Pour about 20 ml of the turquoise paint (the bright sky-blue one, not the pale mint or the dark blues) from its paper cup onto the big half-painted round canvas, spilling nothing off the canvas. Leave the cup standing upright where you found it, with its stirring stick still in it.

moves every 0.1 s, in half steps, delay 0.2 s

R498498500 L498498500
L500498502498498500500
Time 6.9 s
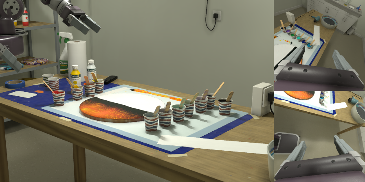C515 R400574584556577531580461454094e344467585 L457554679576556467465492407094e388458687

L509502508493492503500
L524506516485480508500
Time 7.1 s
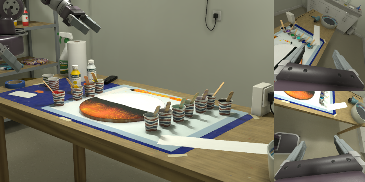C515 R399574584556577531580461454094e344467585 L457554679576556467465492407094e388458687

L542510525475468514500
L557518532464454518500
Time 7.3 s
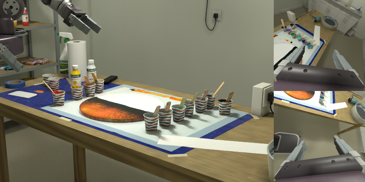C515 R399574584556577531580461454094e344467585 L459555681576556469472486405094e391458688

L571526538454440521500e557520512
L580536542441428523500e567528509
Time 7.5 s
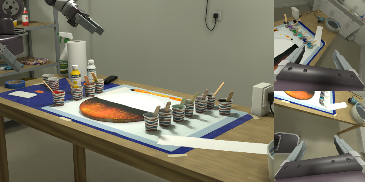C515 R399574584556577531580461454094e344467585 L464556683577558472482477404094e393459689

Re498502500 L585544539433420523500e572538506
L588556533425410524500
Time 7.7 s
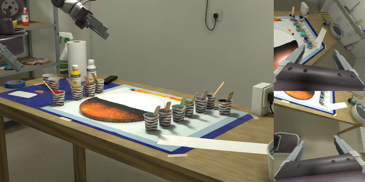C515 R399574584556577531580461454094e344467585 L471559687578559479506459409094e399461690

L585568523419400523500
L577580511415394522500
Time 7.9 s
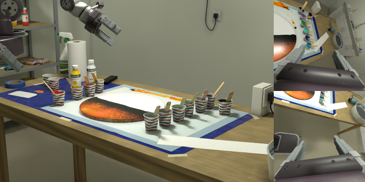C515 R399574584556577531580461454094e344467585 L483566692577562488542436436094e411467692

L567590497411392519500
L556598483412392516500
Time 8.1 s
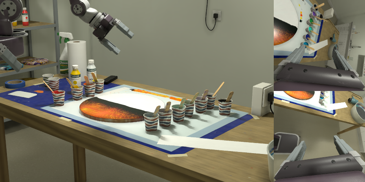C515 R400574584556577531580461454094e344467585 L490572693576565495560428466094e416470691

L542602469414392514500
L527600458419396513500
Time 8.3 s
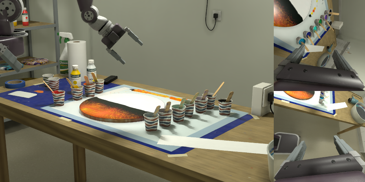C515 R400574584556577531580461454094e344467585 L497582693571570502569429515094e425476689

L517596450425402510500
L507590448434412509500
